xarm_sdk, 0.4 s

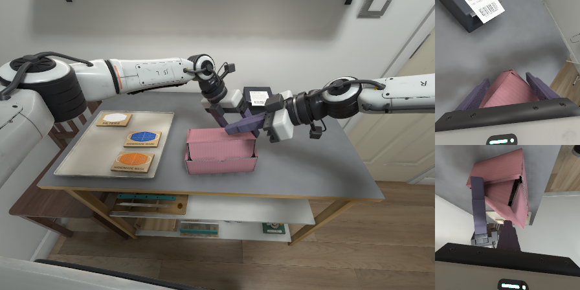R 503 30 158, 15 80 -58, -98 19 1, 0. L 590 -4 68, 6 -50 -87, -43 -80 43, 105. Base. Camera 147 12 500, 65 10 -76, 16 -99 0
right.set_servo_cartesian([503.1, 30.4, 158.1, 179.1, 54.7, -101.7])
right.set_gripper_position(0)
left.set_servo_cartesian([589.9, -3.7, 67.8, 153.6, -15.1, -20.8])
left.set_gripper_position(695)
base.move(0.0, 0.0, 0.0)

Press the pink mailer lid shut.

right.set_servo_cartesian([498.2, 34.2, 138.8, 179.4, 54.9, -101.5])
right.set_gripper_position(3)
left.set_servo_cartesian([589.9, -4.0, 67.7, 153.6, -15.1, -20.8])
